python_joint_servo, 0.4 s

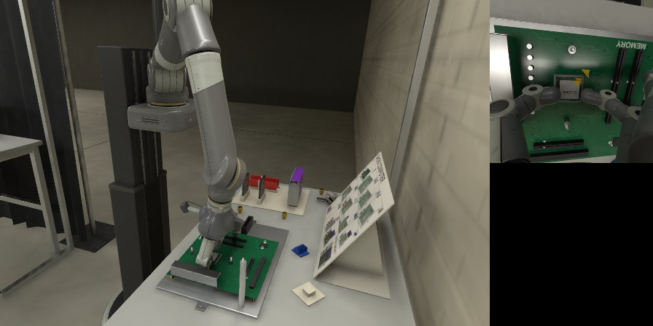R joints 49 57 6 104 -22 37 -136, 380 -318 39, -18 14 -98, -2 99 14, 28, tips 0 -27 158, 30 110 168, 0 24 161, -30 110 168. Torso joints 956. Base. Camera 674 -950 566, -29 89 -34, 95 32 3
arm.servo_j([0.850, 1.002, 0.100, 1.811, -0.381, 0.654, -2.367])
arm.gripper.move(0.028)
arm.move_thumb(0.000, -0.027, 0.158)
arm.move_index(0.030, 0.110, 0.168)
arm.move_middle(0.000, 0.024, 0.161)
arm.move_ring(-0.030, 0.110, 0.168)
torso.move(0.956)
base.move(0.000, 0.000, 0.000)

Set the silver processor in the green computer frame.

arm.servo_j([0.854, 0.979, 0.105, 1.821, -0.383, 0.670, -2.373])
arm.gripper.move(0.032)
arm.move_thumb(0.000, -0.030, 0.158)
arm.move_index(0.030, 0.111, 0.167)
arm.move_middle(0.000, 0.026, 0.161)
arm.move_ring(-0.030, 0.111, 0.167)
